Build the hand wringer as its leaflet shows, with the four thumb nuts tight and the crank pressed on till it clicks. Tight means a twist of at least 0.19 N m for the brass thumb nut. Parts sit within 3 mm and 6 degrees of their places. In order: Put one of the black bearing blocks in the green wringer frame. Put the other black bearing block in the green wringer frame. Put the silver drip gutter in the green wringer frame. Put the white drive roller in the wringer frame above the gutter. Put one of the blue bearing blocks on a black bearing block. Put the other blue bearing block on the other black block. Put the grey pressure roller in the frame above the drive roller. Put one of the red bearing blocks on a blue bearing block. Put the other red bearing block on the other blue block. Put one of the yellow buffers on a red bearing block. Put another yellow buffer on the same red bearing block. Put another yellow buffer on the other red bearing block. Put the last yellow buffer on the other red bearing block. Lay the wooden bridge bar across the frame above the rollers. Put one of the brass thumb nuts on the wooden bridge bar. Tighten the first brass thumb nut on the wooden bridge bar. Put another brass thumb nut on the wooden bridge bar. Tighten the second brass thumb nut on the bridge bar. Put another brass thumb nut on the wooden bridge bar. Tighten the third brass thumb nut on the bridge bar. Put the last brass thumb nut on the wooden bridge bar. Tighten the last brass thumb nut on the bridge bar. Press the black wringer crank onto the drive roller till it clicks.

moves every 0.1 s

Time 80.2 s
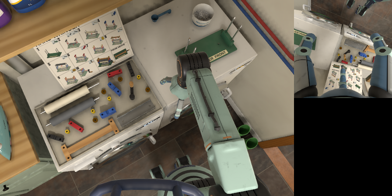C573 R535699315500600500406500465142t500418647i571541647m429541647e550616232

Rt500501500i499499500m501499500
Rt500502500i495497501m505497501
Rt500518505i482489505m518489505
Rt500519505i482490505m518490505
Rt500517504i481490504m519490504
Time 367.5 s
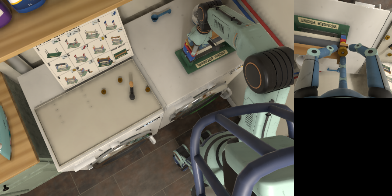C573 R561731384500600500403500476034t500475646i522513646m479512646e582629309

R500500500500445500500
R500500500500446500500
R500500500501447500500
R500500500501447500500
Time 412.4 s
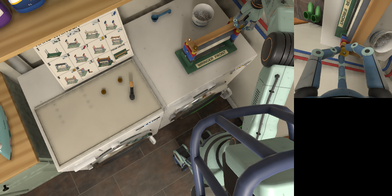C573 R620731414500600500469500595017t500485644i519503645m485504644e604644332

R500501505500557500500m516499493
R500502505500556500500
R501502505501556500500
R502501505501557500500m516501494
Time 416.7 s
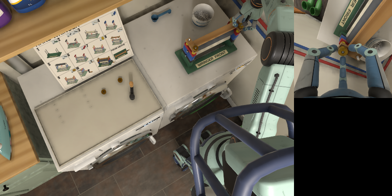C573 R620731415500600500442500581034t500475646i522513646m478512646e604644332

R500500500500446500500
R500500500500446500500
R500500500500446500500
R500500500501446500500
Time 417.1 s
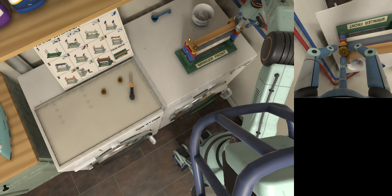C573 R620731415500600500403500524034t500475646i522513646m478512646e604645333

R500500500501445500500
R500500500500446499500
R500500500500446499500
R499500500500446500500
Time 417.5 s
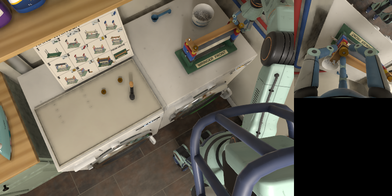C573 R620731415500600500417500445034t500475646i522513646m478512646e604645332

R500500500501449500500
R500500500501468500500
R500500500500489500500
R500500500
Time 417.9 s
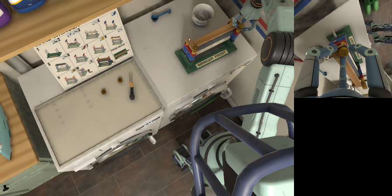C573 R619731415500600500453500412034t500475646i522513646m478512646e604644332

R500500500500500500500
hold
Rt500505500i495497500m504498500
Rt500503500i498499500m502499500
R500501500t500508498i489494496m510494496
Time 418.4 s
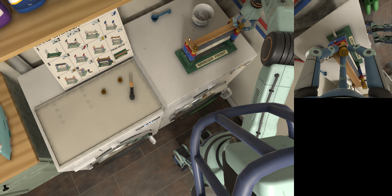C573 R619731415500600500453500412028t500478646i519511646m480511646e604644332

Rt500504500i496498500m504498500
Rt500503501i501501501
Rt500499500i498499499m502500500
Rt500508495i486492492m512493493
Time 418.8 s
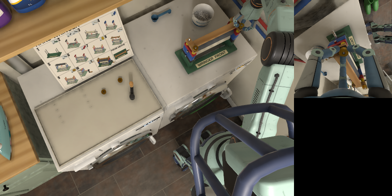C573 R619731415500600500453500412022t500482646i517510646m483510646e604644332

Rt500513493i481489489m517490490
Rt500509496i485492493m513492493
Rt500510495i483491491m516492491
R500499500t500511495m517491491
Ri483491490
Ri482491490m517491490
Rt500512494m518491489
Ri481490489
R500500500t500513494m519490489
R500501500500504500500i480490488
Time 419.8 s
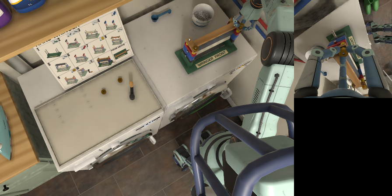C573 R619731415500600500453500412018t500484645i516508645m484509645e604644332

R500500500500523500500t500513493m520490488
R500500500500542500500i479490488m520489488
R500500500500552500500t500515492i477490486m521488486
R500500500500554500500t500516492i476489485m522487486
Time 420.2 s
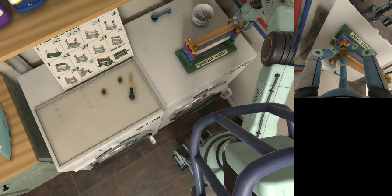C573 R620731415500600501415500448018t500484645i516508645m485509645e604644332

R500500501500554501500
R500500501500554501500i475490485
R500500501499555500500
R499500501499555500500
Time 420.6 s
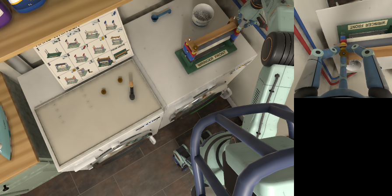C573 R620732414500600500404500527018t500484645i516507645m485509645e604644332

R499500501500554500500
R500500502500554500500
R500500502500554501500
R500500502500554501500t500516491i474492485m521486486
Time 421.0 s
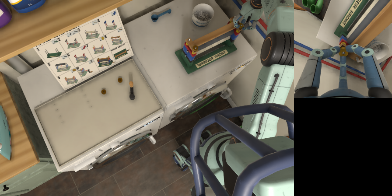C573 R620732414500600500444500583018t500483645i517507645m486509645e604644332

R500500502500554500500
R500500502500555500500
R501500502500555500500
R501500502500554500500
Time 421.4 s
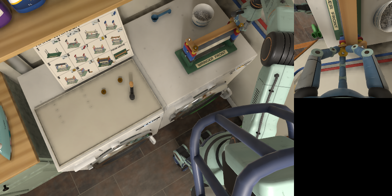C573 R619732414500600500522500597018t500483645i515507645m484508645e604645332

R501500502500554500500
R501500501500554500500
R502500501500554500500
R502500501500554500500
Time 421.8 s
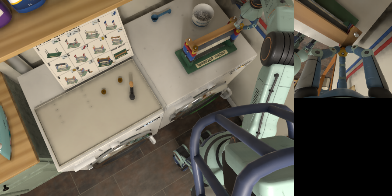C573 R619732415500600500586500551018t500483645i515507645m484507645e604645332

R501500501500555500500
R501500501500554500500
R501500500500554500500t500517491i477492486m524489485
R501500500500554500500
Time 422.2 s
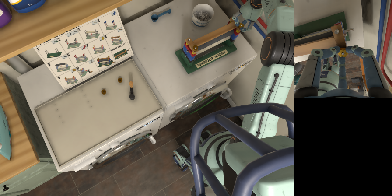C573 R619732415499600500592501462018t500483645i514508645m483507645e604645332

R501500500500554500500
R501499500500554500500
R501499500500554500500
R501500500500550500500
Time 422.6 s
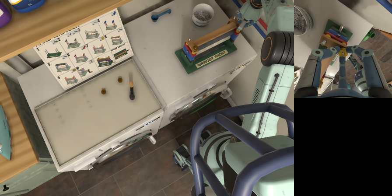C573 R619732415499600501536501407018t500484645i514509645m483508645e604644332

R500499500500532500500
R500499500
hold
hold
Rt500508496i488495494m513494494
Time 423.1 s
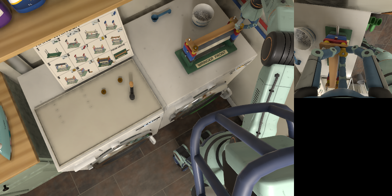C573 R620732415500600501509501400019t500483645i515509645m483508646e604644332

Rt500501500i499500500m501500500
Rt500498500i502501500m498501500
Rt500496500i503502500m497502500
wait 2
Rt500498500i502501500m499501500
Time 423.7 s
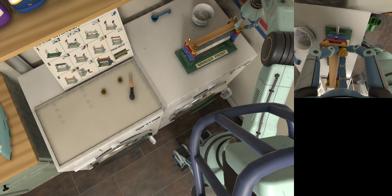C573 R620731415500600501509501400028t500478645i518511646m479510646e604644332

Rt500497501i503501501m499502501
Rt500496501i503501501m499502501
Rt500497501i503501501
R500499500500488500500m499501500
R500499500500467500500
R500500500500452500500
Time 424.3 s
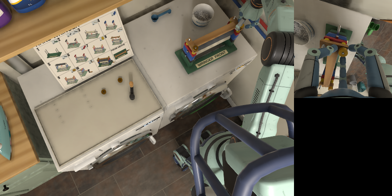C573 R619731415500600501532501405033t500475646i521512647m478512646e604644332

R500501500500446499500
R500500500500445499500
R499500499500446500500
R500500500500446500500
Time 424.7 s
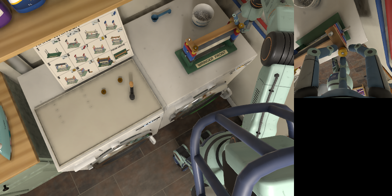C573 R619731415500600500586500449034t500475646i522512647m478512646e604644332

R500500500500446500500
R500500500500446500500
R500500500500446500500
R500500500500446500500
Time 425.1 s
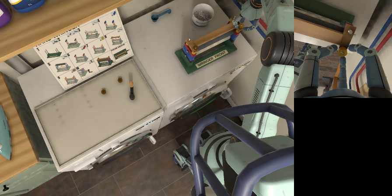C573 R619731415500600500593500537034t500475646i522512647m478512646e604644332

R500500500500446500500
R500500500500446500500
R500500500500447500500
R500500500500447500500
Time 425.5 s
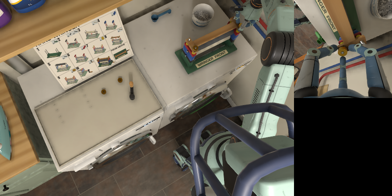C573 R619731415500600500546500589034t500475646i522512647m478512646e604644332

R500500500500446500500
R500500500500446500500
R500500500500446500500
R500500500500446500500
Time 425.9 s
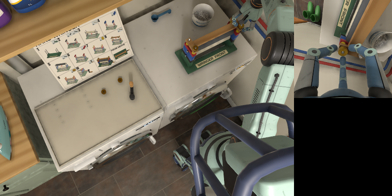C573 R619731415500600500458500591034t500475646i522512647m478512646e604644332

R500500500501446500500
R500500500501447500500
R500500500500447499500
R500500500500445499500
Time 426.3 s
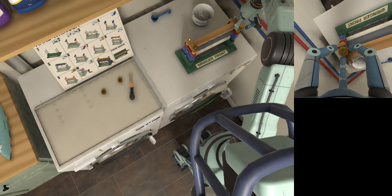C573 R619731415500600500405500532034t500475646i522512647m478512646e604644332

R500500500500446500500
R500500500500446500500
R500500500500446500500
R500500500501446500500
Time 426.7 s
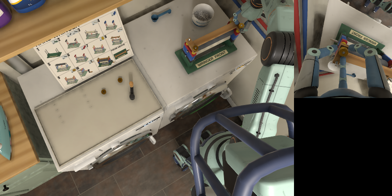C573 R619731415500600500412500452034t500475646i522512647m478512646e604645332

R500500500501446500500
R500500500500459500500
R500500500500480500500
hold
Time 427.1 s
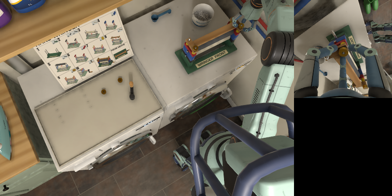C573 R619731415499600500452500413034t500475646i522512647m478512646e604644332

hold
Rt500505500i495497500m505497500
Rt500503500i498499499m502499499
Rt500508497i489494495m511494495
